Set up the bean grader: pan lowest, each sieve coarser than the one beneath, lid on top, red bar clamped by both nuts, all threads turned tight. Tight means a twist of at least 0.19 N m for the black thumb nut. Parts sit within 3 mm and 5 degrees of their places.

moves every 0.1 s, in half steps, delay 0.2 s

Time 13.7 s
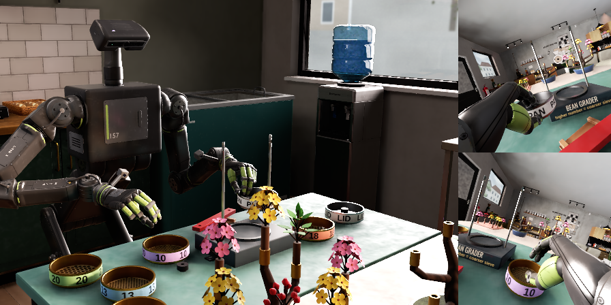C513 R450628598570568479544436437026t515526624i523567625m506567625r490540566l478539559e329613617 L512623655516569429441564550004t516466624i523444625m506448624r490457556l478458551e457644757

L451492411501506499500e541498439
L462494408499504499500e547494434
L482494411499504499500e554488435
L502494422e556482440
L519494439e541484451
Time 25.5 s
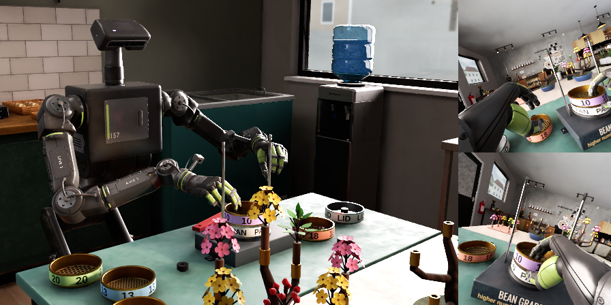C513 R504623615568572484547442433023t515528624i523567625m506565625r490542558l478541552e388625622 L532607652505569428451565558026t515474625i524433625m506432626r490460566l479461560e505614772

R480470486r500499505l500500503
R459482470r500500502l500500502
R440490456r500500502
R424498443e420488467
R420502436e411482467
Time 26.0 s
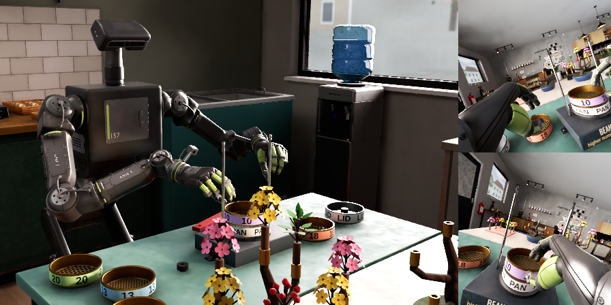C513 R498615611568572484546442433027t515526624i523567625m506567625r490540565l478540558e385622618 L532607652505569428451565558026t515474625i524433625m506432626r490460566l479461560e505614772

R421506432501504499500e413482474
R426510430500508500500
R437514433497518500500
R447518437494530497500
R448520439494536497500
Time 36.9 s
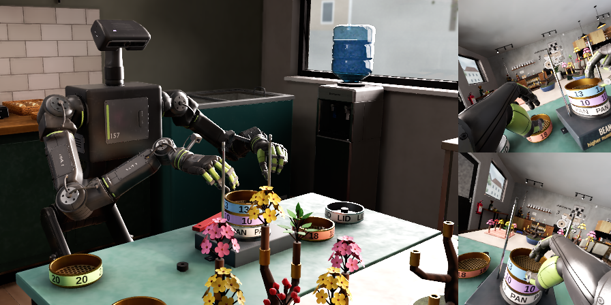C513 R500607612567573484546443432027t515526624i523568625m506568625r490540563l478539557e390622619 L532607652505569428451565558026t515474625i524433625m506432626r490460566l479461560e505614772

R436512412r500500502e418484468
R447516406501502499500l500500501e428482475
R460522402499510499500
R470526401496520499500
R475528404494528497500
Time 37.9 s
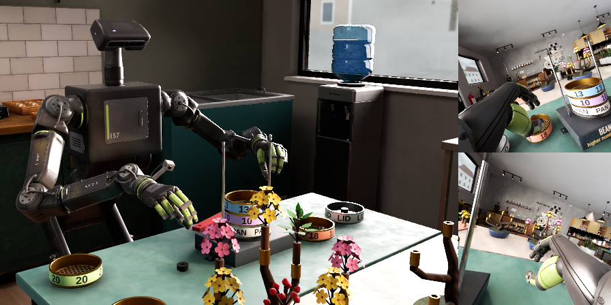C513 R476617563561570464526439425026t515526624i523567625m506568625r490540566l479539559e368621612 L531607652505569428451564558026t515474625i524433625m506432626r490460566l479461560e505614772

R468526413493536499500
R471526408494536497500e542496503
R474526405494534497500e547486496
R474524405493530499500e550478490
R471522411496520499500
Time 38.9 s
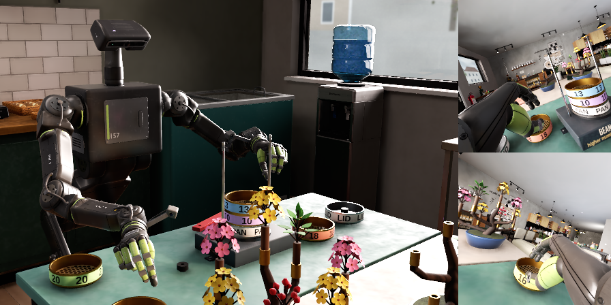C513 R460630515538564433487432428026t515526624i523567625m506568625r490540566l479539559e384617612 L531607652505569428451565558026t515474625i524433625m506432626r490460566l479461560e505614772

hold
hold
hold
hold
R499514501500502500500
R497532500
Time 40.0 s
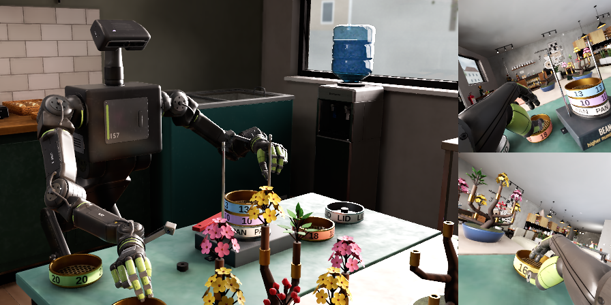C513 R459639512537564432487432428025t515527624i523567625m506567626r490540566l479539559e387616612 L531607652505569428451565558026t515474625i524433625m506432626r490460566l479461560e505614772

Ri500496500m500495500
Rt500503500i500495500m500494500
Rt500501500i500499500m500494500
Rt500499500m500494500
Rt500501500i500498500m500497500
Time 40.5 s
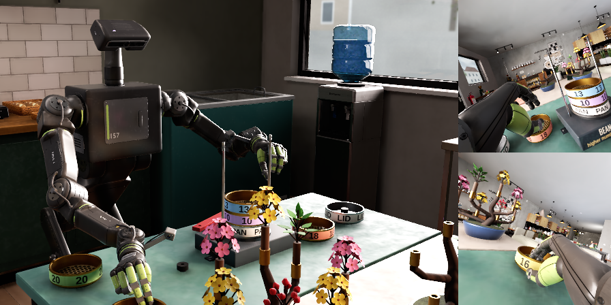C513 R459642512537564432487431428012t515532624i524561626m506557626r490540566l479539559e388616613 L531607652505569428451565558026t515474625i524433625m506432626r490460566l479461560e505614772

Rt500505499i500496499m500499499r500500499
Rt500511497i499494498m500498497r500500497l500500498
Rt501513496i499493497m499496497l501500497
Rr500500497
Ri499494499m499495498r500500497l501501497
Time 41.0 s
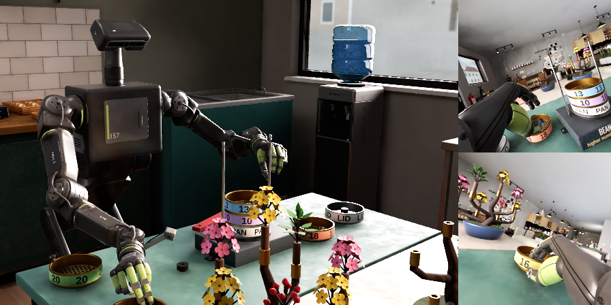C513 R459642512537564432487432428007t515534624i524559625m506553624r490540564l478539558e388616613 L531607652505569428451565558026t515474625i524433625m506432626r490460566l479461560e505614772

R499496501500500500500t501507499i500497500m500497499r500500497
Rt501507498r500500497l500500498
Rt500507498i499496498r500500497l500500498
R499494504l500500498
R498482518
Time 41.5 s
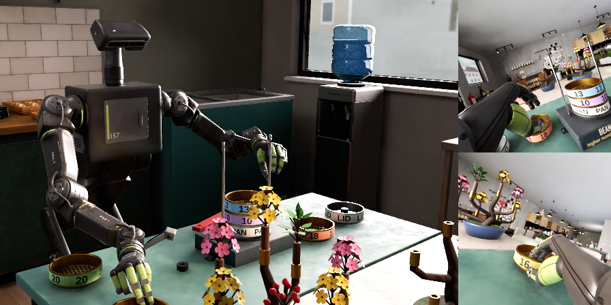C513 R459642512537564432487432428006t516535624i524559626m506553625r490540560l479540555e388616613 L531607652505569428451565558026t515474625i524433625m506432626r490460566l479461560e505614772

R500470540i500496499r500501498l500501498
R504460566
R506454589e460536525
R508454602t500509498i499495499m500496498r500501499l500501499e464534527
R511456605500498500500t501510496m500495497
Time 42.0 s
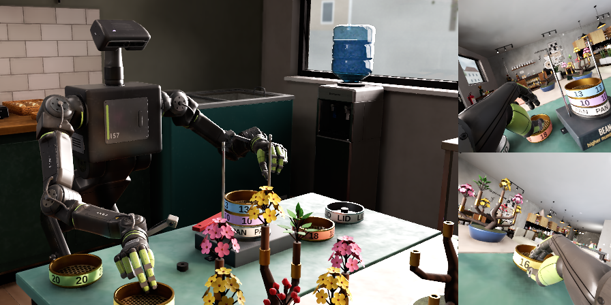C513 R460636523537564433487432428006t515535624i524558625m506553625r490541557l478541552e383622616 L531607652505569428451565558026t515474625i524433625m506432626r490460566l479461560e505614772

R512460606500494500500t501511496i499495498r499502499
R511458605500490500500t501512496i499493498m500494497
R511460605500488500500
R511460605500486500500i499494498e483516520
R511460605500482500500e482512515
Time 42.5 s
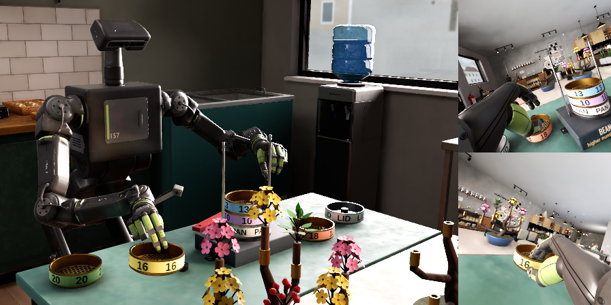C513 R463625552540564435490432427005t515535624i524557625m507552624r490542556l478542551e375630623 L531607652505569428451565558026t515474625i524433625m506432626r490460566l479461560e505614772

R508458605499478499500e482512515
R506458603499474499500e480510511
R503456603500472500500e480506506
R502456602500468500500e479502501
R506456603500464500500e482498498
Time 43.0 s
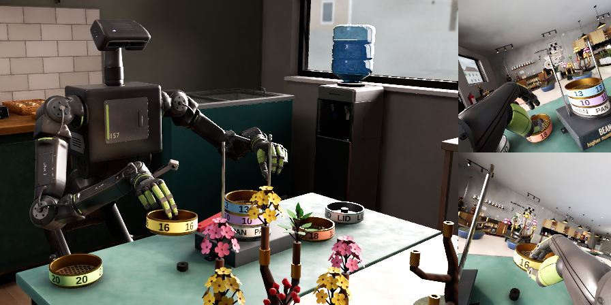C513 R465615577551564442503432427004t515535624i524557625m507552624r490543556l478542551e370634628 L531607652505569428451565558026t515474625i524433625m506432626r490460566l479461560e505614772

R512458600500462500500e492496494
R520460601500462500500e507496493
R533464596500466500500e528496495
R546464589501470499500e548494498
R566464575501472499500e569490499
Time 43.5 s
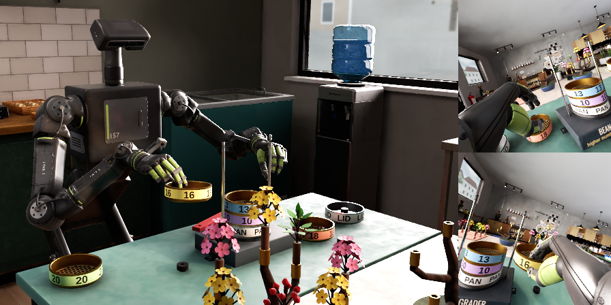C513 R468605606566565461526432431004t515535624i524557625m507552624r490543556l478542551e368634628 L531607652505569428451565558026t515474625i524433625m506432626r490460566l479461560e505614772

R582466557500476500500e581482494
R593474526500484500500e579462475
R592482496e569458474
R575494477e550470485
R554502469e528482495
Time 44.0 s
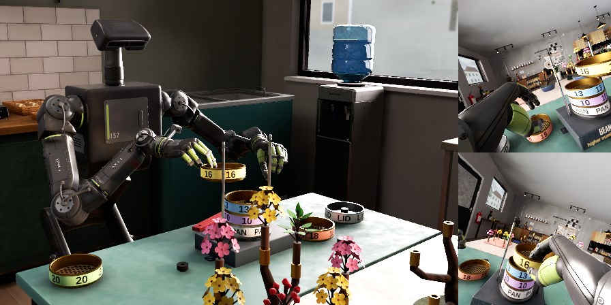C513 R490596624572565478542433439004t515535624i524557625m507552624r490543556l478542551e386629626 L532607652505569428451565558026t515474625i524433625m506432626r490460566l479461560e505614772

R536506468e514490497
R523506472e507494496
R514506480e503498497
R507504487e501498499
R503502492
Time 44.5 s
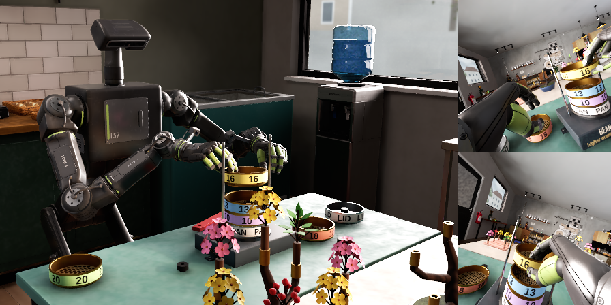C513 R502598617573565478542433439004t515535624i524557625m507552624r490543556l478542551e394623623 L531607652505569428451565558026t515474625i524433625m506432626r490460566l479461560e504614772

hold
R499498499
Rt502512497i499496499
hold
hold
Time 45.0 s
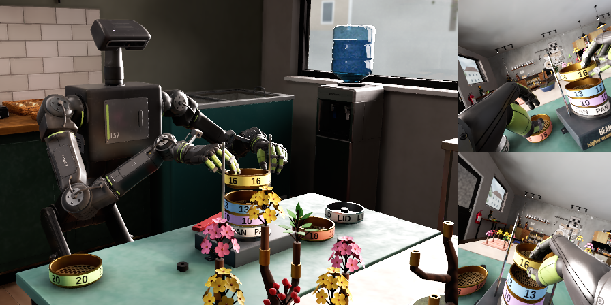C513 R504599615573565478541433439004t515535624i524557625m507552624r490543556l478542551e394623623 L531607652505569428451565558026t515474625i524433625m506432626r490460566l479461560e504614772

R497496500499500499500
hold
R497500500501500499500
R499512499507500499500
R501524496511500500500
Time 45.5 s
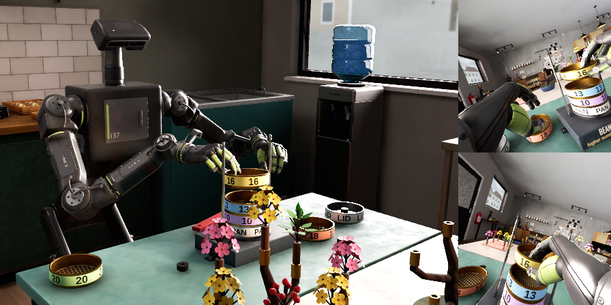C513 R504599615573565478541432439004t516536624i524558626m507552624r490543556l478542551e394623623 L531607652505569428451565558026t515474625i524433625m506432626r490460566l479461560e504614772

R501528496511500500500
R500524500508500500500
R497516503506500500500
R494508503506500503500
R496504501507500504500
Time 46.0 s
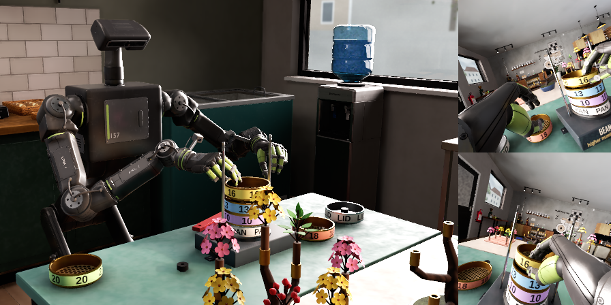C513 R505605615573567484542438433004t516536624i524558626m507552624r490543556l478542551e393625625 L531607652505569428451565558026t515474625i524433625m506432626r490460566l479461560e505614772

R497502500507500504500t501512496i499493498m499493497
R497500500504500504500
hold
hold
hold
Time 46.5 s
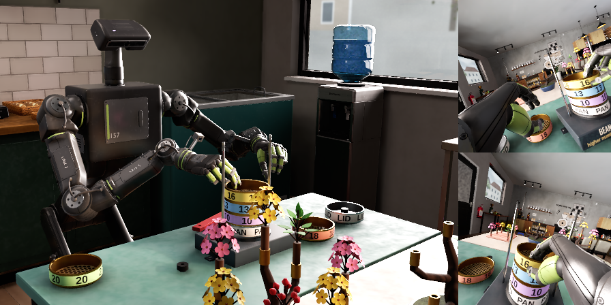C513 R505607615570570487544443430003t516536624i524557625m507552625r490543556l478542551e394625625 L531607652505569428451565558026t515474625i524433625m506432626r490460566l479461560e504614772

hold
L510494482500498500500
Rt500509497i499496499m499495498 L526490461499496499500
Rt500503499i500499499m500498499 L540486438496492499500
R497498500t500499500i500501500m500501500 L549484424494486500500
Rt500497500i500503500m500503500 L549482418493486501500
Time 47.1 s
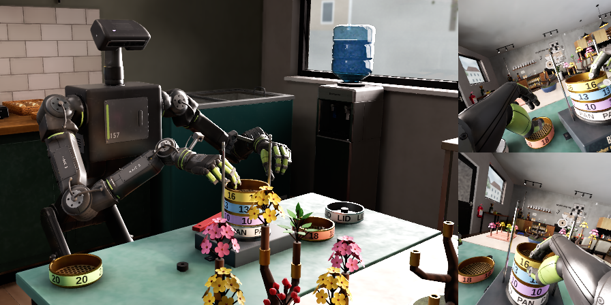C513 R505607615570570487544443430004t516536624i524557626m507552625r490543556l478542551e394625625 L534606648506569427450565557026t515474625i524433625m506432626r490460566l479461560e506615767

Rt500495500i500505500m500505500 L544482423493486499500
Rt499489500i500510500m500516500r500500503l500498504 L537486441
R497492503t499492500i500508500m500513500r500499504l500499503 L526490461499496499500
R497476503t499496500r500498507l501498506 L513492482
R496462501i500501500r500499504l501500503e513482485
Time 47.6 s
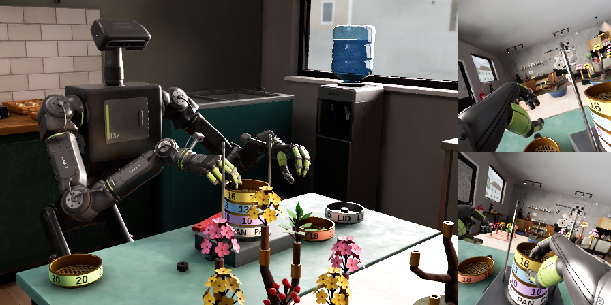C513 R505607615570570487544443430021t516527624i524565626m507563625r490542558l478541553e394625625 L548602627513565425445567549026t515474625i524433625m506432626r490460566l479461560e508620742

R487462496t500501500m499500500r500501504l500500503
R476472487r500500502l500500502
R454484476r500500502e462490467
R430492466e434494461
R411498456r500499501l501500501e414500464
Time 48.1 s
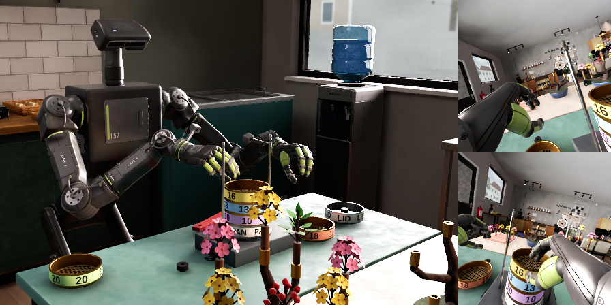C513 R501600614570570487544443430027t515526624i524567626m506567625r490541564l478540558e395622622 L549601625514565425444568548026t515474625i524433625m506432626r490460566l479461560e508620739

R404502451r500499501e400500470
R403504450e393496474
R404504448r500500501e388488478
R406508447500502500500e387484485
R406510444499504499500e386478492
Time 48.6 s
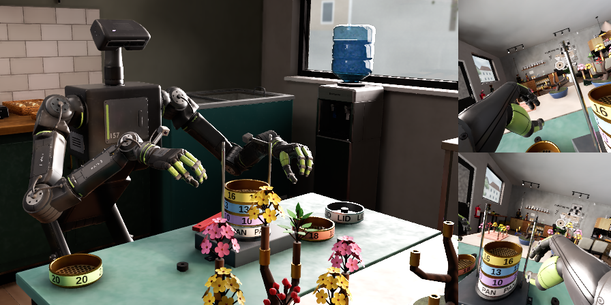C513 R478600601570570487544443430026t515526624i524567626m506567625r490540565l479540559e371621613 L549601625514565425445568548026t515474625i524433625m506432626r490460566l479461560e508619739

R408516444497508500500
R410520446494514500500
R410520448494516500500
R408520450494516500500
R407518448494516500500e408464526
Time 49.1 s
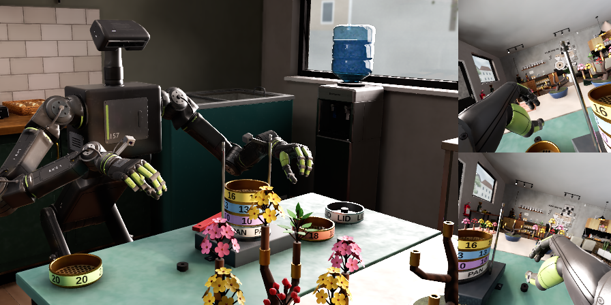C513 R453605586569569480538441428026t515526624i524567626m506567625r490540566l479540559e342616613 L548601625514565425445568548026t515474625i524433625m506432626r490460566l479461560e508620739

R408518450494514500500
R408518450494514500500
R410520448494516500500
R411520447493516501500
R411522444493516501500
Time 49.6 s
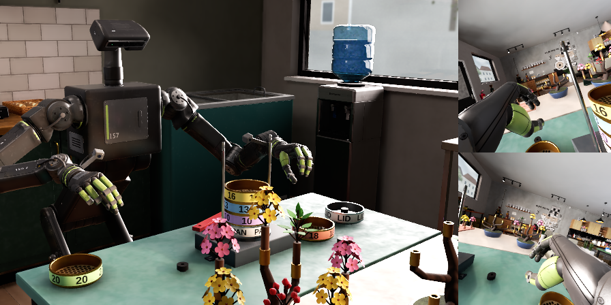C513 R431610573566568469529438427026t515526624i524567626m506567625r490540566l479540559e318607621 L548601625514565425445568548026t515474625i524433625m506432626r490460566l479461560e508620739

R411522444494514500500e461490544
R413522446497512500500e467492541
R414520450497508500500e470488535
R418518454e474486528
R437512464
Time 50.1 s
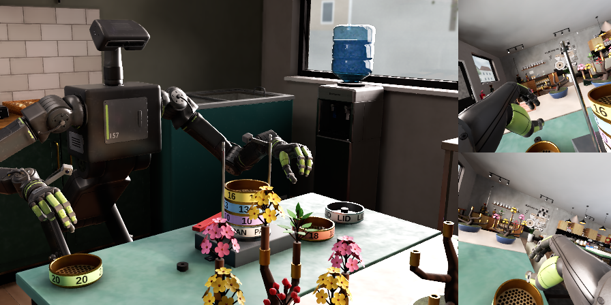C513 R404616556561567457519435427026t515526624i524567626m506567625r490540566l479540559e305603632 L548601625514565425445568548026t515474625i524433625m506432626r490460566l479461560e508619739

R458506477
R480502489
hold
hold
hold
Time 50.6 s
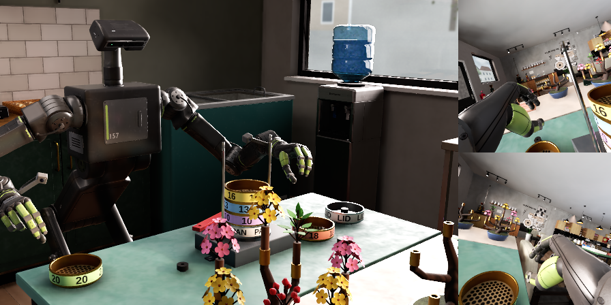C513 R392619548561566456519434427026t515526624i524567626m506567625r490540566l479540559e301600637 L548601625514565425445568548026t515474625i524433625m506432626r490460566l479461560e508620739

hold
hold
R503498503 L503500503
hold
L503500503
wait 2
B500501500
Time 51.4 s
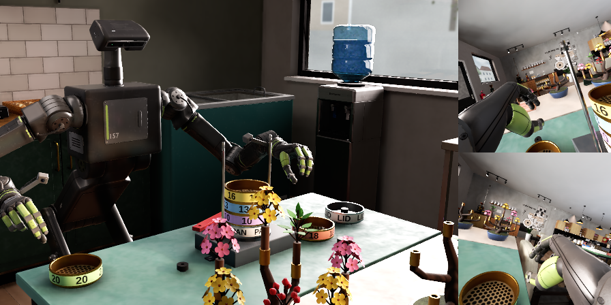C513 R392619549561566456519434427026t515526624i524567626m506567625r490540566l479540559e301601637 L549601625514565425445568548026t515474625i524433625m506432626r490460566l479461560e508620739

B497509500
B493524500
B490538500
B488545500
L506500509499500501500 B488544500
L497498497 B491534500
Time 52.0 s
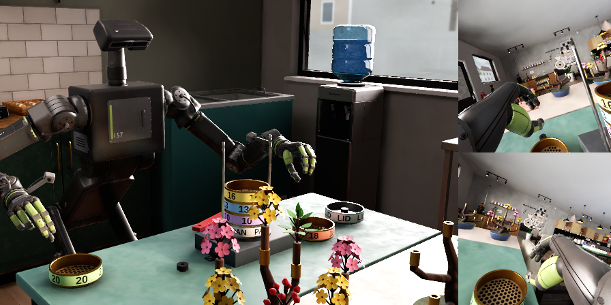C513 R397620555561566456519435427026t515526624i524567626m506567625r490540566l479540559e306601644 L553601632514565425445568549026t515474625i524433625m506432626r490460566l479461560e514619747

B496518500
hold
hold
hold
hold
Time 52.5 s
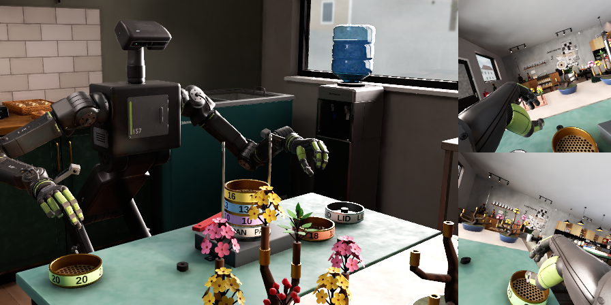C513 R407619569560566456519434427026t515526624i524567626m506567625r490540566l479540559e315601657 L563601646513564425444568548026t515474625i524433625m506432626r490460566l479461560e523620759

R506492509499500501500
hold
hold
R499500499
hold
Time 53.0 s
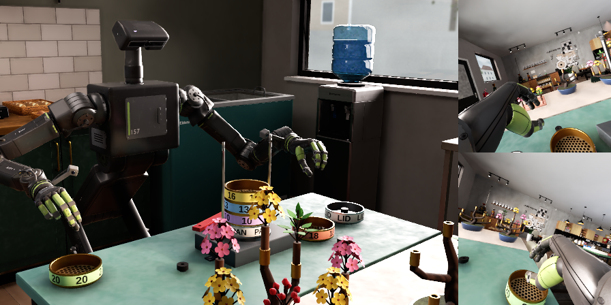C513 R406619568560566456519434427026t515526624i524567626m506567625r490540566l479540559e315601656 L563601645514565425444568548026t515474625i524433625m506432626r490460566l479461560e522620759

hold
R500514503 L494514497
R500538503 L485536490
R500546500 L475562480
R501540501 L465582473
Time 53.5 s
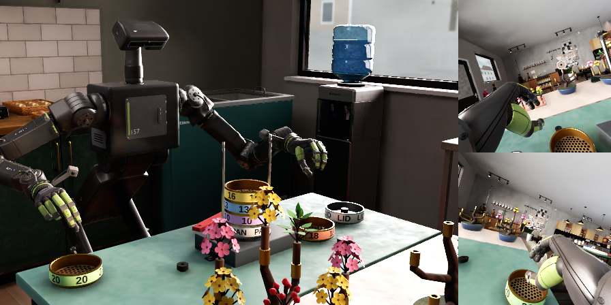C513 R406620568560566456519434427026t515526624i524567626m506567625r490540566l479540559e315602657 L562602644514565425444568548026t515474625i524433625m506432626r490460566l479461560e522620759

R500528503 L463586471
R500514503 L466582474
R500504500 L473560481
L482542487
L492524494
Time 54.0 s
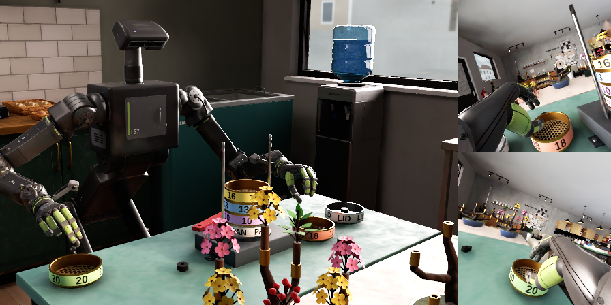C513 R406630568560566456519434427026t515526624i524567626m506567625r490540566l479540559e319609660 L554622638514564425444568548026t515474625i524433625m506432626r490460566l479461560e510631754

L496512499
L500504500
hold
hold
L492510497
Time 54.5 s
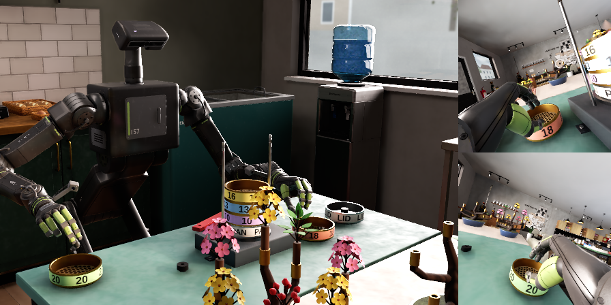C513 R406630568560566456519434427026t515526624i524567626m506567625r490540566l479540559e319610660 L552629636514564425444568547026t515474625i524433625m506432626r490460566l479461560e506633753

L483524491
L487536493
L497540500t500494500i500504500m500506500
L500538503
L500528503t500494500i500505500m500506500
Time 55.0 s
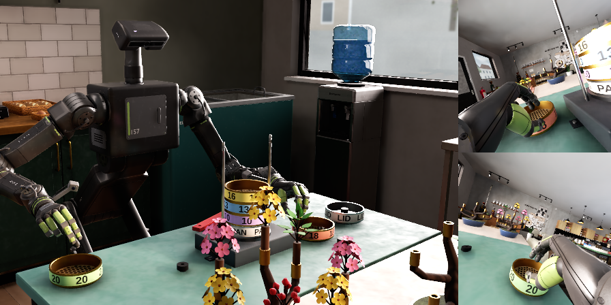C513 R406630568560566456519434427026t515526624i524567626m506567625r490540566l479540559e319609660 L549633634514564425444568547026t515474625i524433625m506432626r490460566l479461560e503635751

L501516501t500494499i500505500m500506499
Lt500495500i500505500m500506500
Lt499500500i500501500m500505500
Lm500505500
Lm500506500
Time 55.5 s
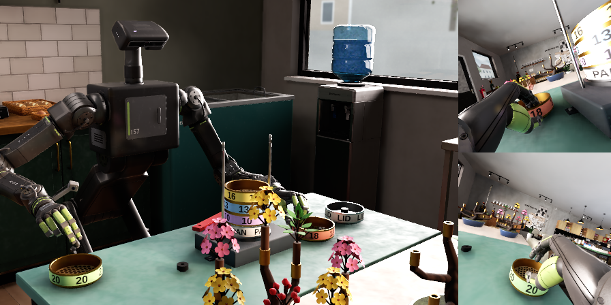C513 R406630568560566456519434427026t515526624i524567626m506567625r490540566l479540559e319609660 L549640634514564425444568547011t516466625i524438626m506442625r490460566l479461560e501636752

Lt500496499i500503499m500501499
Lt501491498i499505499m500501498r500500498l500499498
Lt501486496i499507498m500503497r500500497l501500497
Lt501487496i499507498m500505497l501500497
Li499507498r500500497l501499497
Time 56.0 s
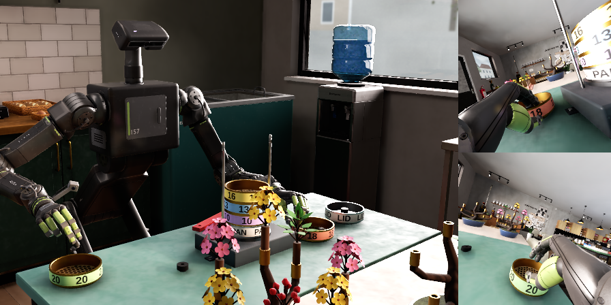C513 R406630568560566456519434427026t515526624i524567626m506567625r490540566l479540559e319609660 L549640634514564425444568547008t515465624i524439625m506446625r490460566l479461559e501636752

Lm499506497r500500497l501500497
Lr500500497l500500498
Lt501489496r500500497l500500498
hold
L501496501m500505498r500499497l500499498
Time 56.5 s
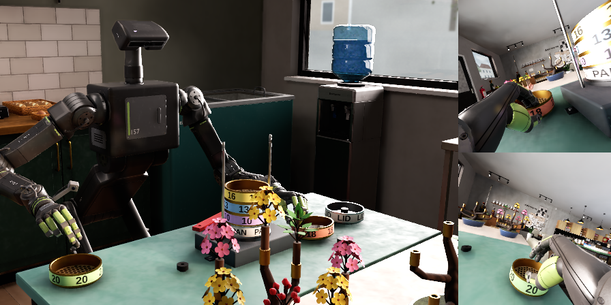C513 R406630568560566456519434427026t515526624i524567626m506567625r490540566l479540559e319609660 L549640634514565425444568547004t515463624i523441625m506447624r490460561l479461555e501636752

hold
hold
Lr499499499l500499499
hold
hold
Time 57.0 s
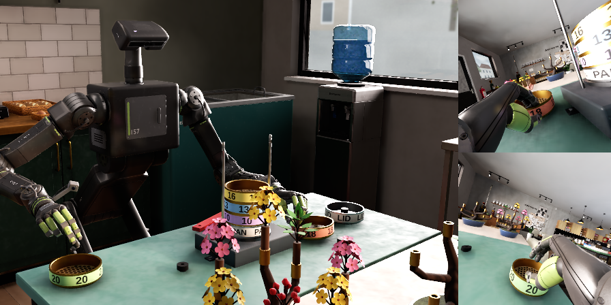C513 R406630568560566456519434427026t515526624i524567626m506567625r490540566l479540559e319609660 L549640634514564425444568547004t515463624i523441625m506447625r491459558l479460552e501636752

L491478506r500499499l500499499
L479456510
L460436517
L445428524500502500500
L435422528
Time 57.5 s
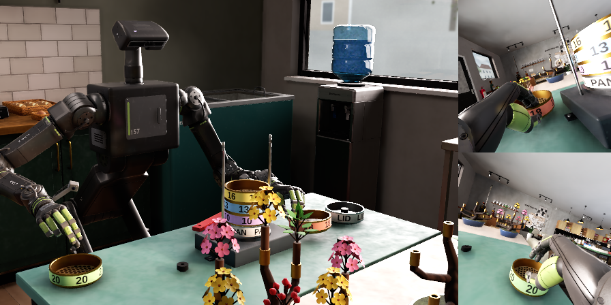C513 R406630568560566456519434427026t515526624i524567626m506567625r490540566l479540559e319609660 L546634635514565425444568547004t515463624i523441625m506447625r490458556l478458551e500637752

L433424529501502499500
L432424528
L431424526
L429424522500502500500
L428424518501504499500e497498475
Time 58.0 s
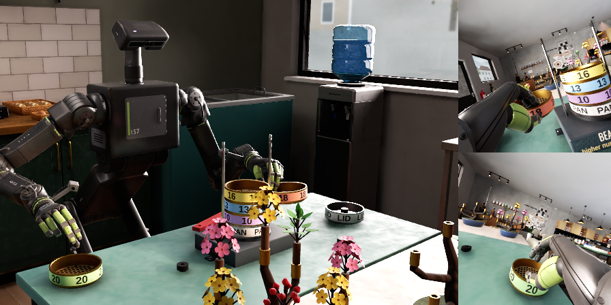C513 R406630568560566456519434427026t515526624i524567626m506567625r490540566l479540559e319610660 L529614643514565425445568548004t515463624i523441625m506447625r490458556l478458551e495639755

L424428508501504499500e503494460
L422430495501504499500e522484451
L424438477501504499500e541470439
L427446460501504499500e550456428
L437458439e549446421
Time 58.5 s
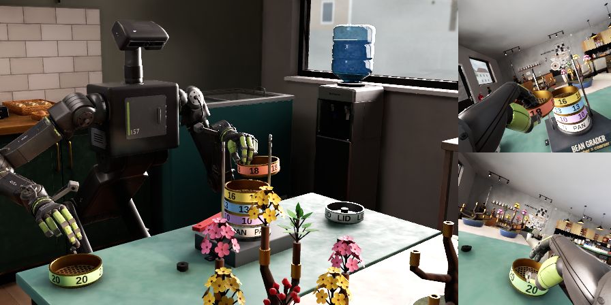C513 R406630568560566456519434427026t515526624i524567626m506567625r490540566l479540559e319610660 L508595645512566426447568551004t516463624i523442625m506447625r490458556l478458551e494639746

L450468420500502500500e547436420
L475478412500502500500e549430432
L501484412e547430445
L522492428500502500500e538444465
L532500446e534456483
